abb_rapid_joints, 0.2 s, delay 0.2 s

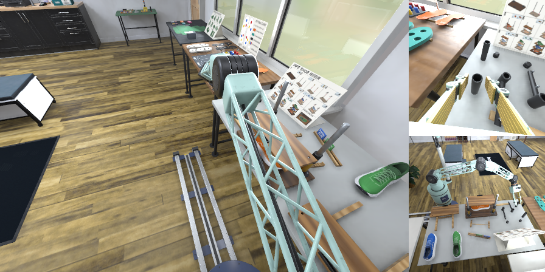R joints -47 71 48 -53 55 -83, 977 695 80, 66 -25 -71, -34 -94 0, 55. Torso joints 23. Base. Head 37 48. Camera 43 258 731, 53 41 -74, 61 -80 0
MoveAbsJ [-47.1,70.5,48.2,-53.2,54.8,-83.1], vmax, fine, tool0;
g_MoveTo 54.5;
Set_torso [23.1];
Set_base [0.0,0.0,0.0];
Set_head [37.3,47.9];

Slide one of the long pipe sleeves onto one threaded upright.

MoveAbsJ [-47.1,70.4,48.5,-53.4,54.5,-82.8], vmax, fine, tool0;
g_MoveTo 14.5;
Set_head [37.2,47.9];
